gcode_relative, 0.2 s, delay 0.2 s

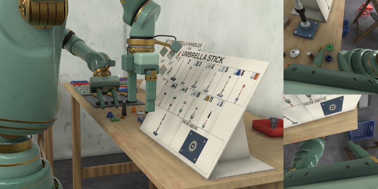R 291 -407 161, 0 0 -100, 0 -100 0, 110. L 349 55 48, 0 -73 -68, -100 0 -1, 41. Base. Camera -28 -1226 353, 36 91 -19, 93 -36 1

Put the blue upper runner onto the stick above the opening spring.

T2 G91 G1 X-0.4 Y0.4 Z-9.6
